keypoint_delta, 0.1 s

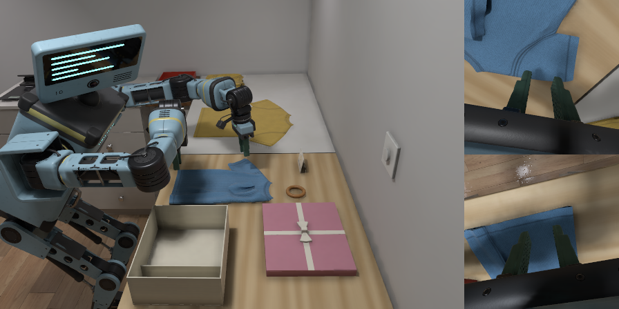R -225 710 1185, 0 100 0, 4 0 100, 32. L 18 701 1246, 7 100 -3, -30 5 95, 29. Base. Camera 1581, -2 50 87, 100 4 0

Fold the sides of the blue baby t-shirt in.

R502515521 L507519523487499501497501505 B500500500
